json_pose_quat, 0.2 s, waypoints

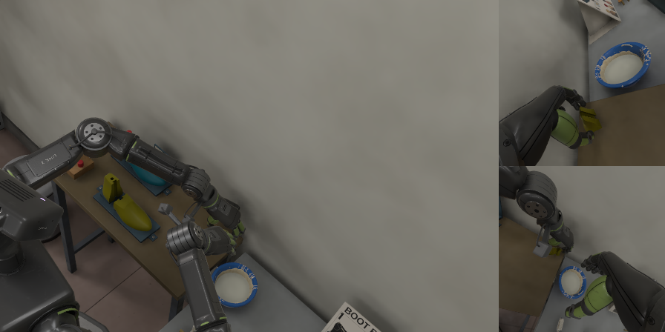R 441 -179 188, -1 1 -100, 100 0 -1, 86, tips 15 -4 124, 21 97 126, 3 97 126, -12 98 122, -28 98 106. L 587 -91 41, 10 6 -99, -54 84 0, 51, tips 15 -13 124, 24 -80 125, 6 -80 125, -10 -40 66, -22 -39 60. Camera -80 -638 1419, 50 39 -77, 76 -63 17
{"right": {"position": [0.441, -0.179, 0.188], "rotation": [0.006, -0.707, -0.707, 0.003], "gripper": 0.086, "thumb": [0.015, -0.004, 0.124], "index": [0.021, 0.097, 0.126], "middle": [0.003, 0.097, 0.126], "ring": [-0.012, 0.098, 0.122], "little": [-0.028, 0.098, 0.106]}, "left": {"position": [0.587, -0.091, 0.041], "rotation": [0.057, -0.283, 0.957, 0.016], "gripper": 0.051, "thumb": [0.015, -0.013, 0.124], "index": [0.024, -0.080, 0.125], "middle": [0.006, -0.080, 0.125], "ring": [-0.010, -0.040, 0.066], "little": [-0.022, -0.039, 0.060]}}

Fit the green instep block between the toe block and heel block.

{"right": {"position": [0.441, -0.179, 0.189], "gripper": 0.087, "index": [0.021, 0.098, 0.126], "middle": [0.004, 0.098, 0.125]}, "left": {"position": [0.587, -0.091, 0.032], "gripper": 0.052, "little": [-0.021, -0.039, 0.060]}}
